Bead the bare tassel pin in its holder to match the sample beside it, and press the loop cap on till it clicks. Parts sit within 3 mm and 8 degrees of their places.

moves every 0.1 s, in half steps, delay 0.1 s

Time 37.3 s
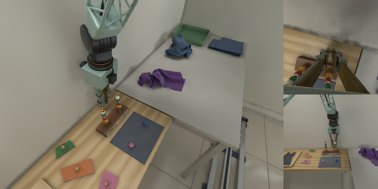C547 R460630358487599506537499593012e527462293

R519426494496462498500
R519428494496462498500
R521434495498462499500
R525440495498462499500
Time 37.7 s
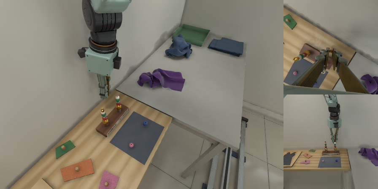C547 R464615356486599502510499599012e534452290

R530450491498462499500
R531460489498462499500
R533472488499462497500
R535484489497464496500
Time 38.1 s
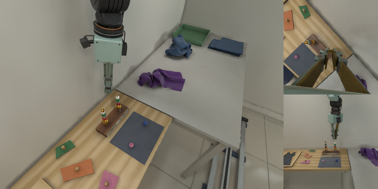C547 R470603355486599499482499598012e541444287

R536494487496464498500
R532502487498464499500
R526508489498466499500
R518512491499472497500
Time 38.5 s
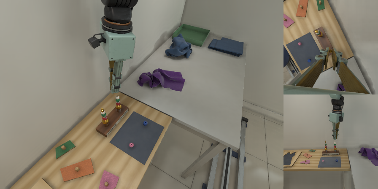C547 R477601352487599495456499590012e545441287

R511508497499484497500
hold
hold
R500500500500500500500
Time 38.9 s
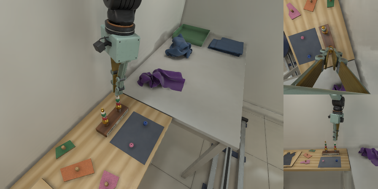C547 R480603351489599493444500583012e545441288

hold
R500502500
R498506499
R498510499
R500514500
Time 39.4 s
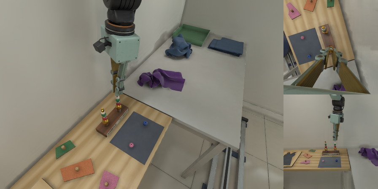C547 R480603351489599493444500583012e545442288

R500516500
R500514500
R500510500
R500510500
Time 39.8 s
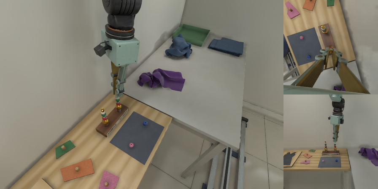C547 R479607351490599492444500583012e544443289

R500510500
R500514500
R500514500
R500514500
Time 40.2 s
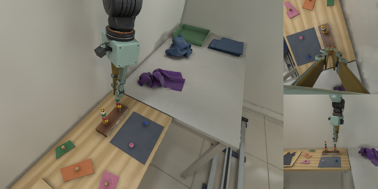C547 R479607351489599492444500583012e543444290

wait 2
R500508500
R500500500
R500496500
R500492500
R500492500
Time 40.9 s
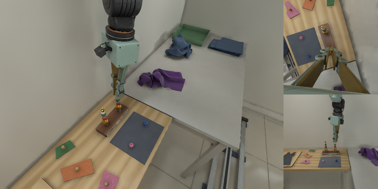C547 R480607351489599492444500583012e544444290

hold
hold
hold
R500502500
R500504500
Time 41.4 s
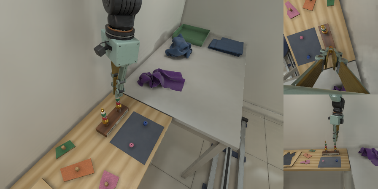C547 R480606351489599493444500583012e544443289

R500506500
R500504500500500500533
hold
hold
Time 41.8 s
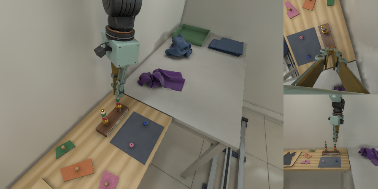C547 R480607351489599492444500583012e543444290

hold
hold
hold
R500496500
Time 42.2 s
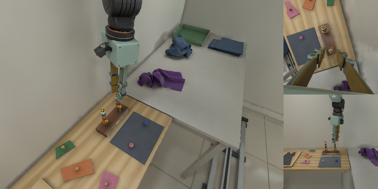C547 R480607351489599493444500583045e543444290

R500480500
R502460501500500500540
R511438508500500500540
R526430516500500500540
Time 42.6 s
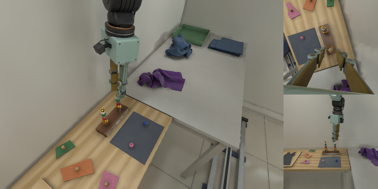C547 R480603351489599493444500583045e545441288

R545432530500500500540
R559444538498500499540
R555464538498500499531
R542480528
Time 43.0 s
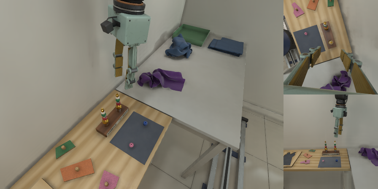C547 R488589357489599493444499583084e553434286

R519494515
hold
hold
hold
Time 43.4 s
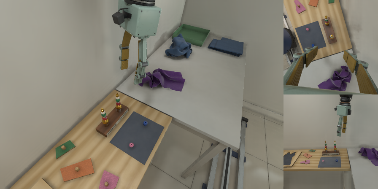C547 R493586361489599493444500583100e557433288

hold
hold
hold
hold
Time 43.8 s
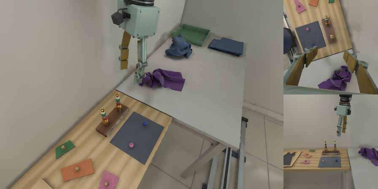C547 R493586360489599493444500583100e557433288

hold
hold
hold
hold
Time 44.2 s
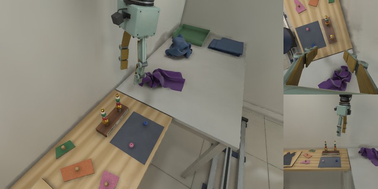C547 R493586360489599493444500583100e557433288

done
